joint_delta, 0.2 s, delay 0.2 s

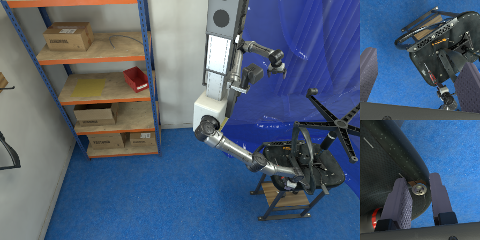R joints 67 -4 -100 30 -94 66 25, 639 -29 98, 0 0 -100, 19 -98 0, 25. L joints 35 124 -4 128 115 -90 -67, 282 451 640, 25 22 -94, 97 -9 24, 94. Torso joints 371. Base. Camera 385 -1086 1585, -37 60 -72, 86 51 -1

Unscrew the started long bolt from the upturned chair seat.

R498495501488501499493488 B500500500
